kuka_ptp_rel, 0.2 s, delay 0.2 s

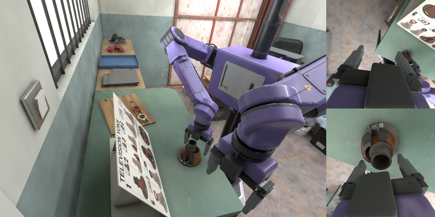R joints 115 4 57 110 -56 -63 92, 356 35 50, 0 0 -100, 31 -95 0, 94. L joints 152 18 10 84 3 -85 32, 550 300 281, 0 0 -100, 0 -100 0, 94. Torso joints 724. Base. Camera 813 385 638, -48 -66 -58, -84 54 7

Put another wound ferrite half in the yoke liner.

R: PTP_REL {A1 -0.70, A2 0.04, A3 0.02, A4 -1.44, A5 0.25, A6 -0.54, A7 -1.04}
L: PTP_REL {A1 -0.09, A2 0.00, A3 -0.01, A4 0.13, A5 -0.13, A6 0.26, A7 -0.06}
SET_torso({t1 1.5})
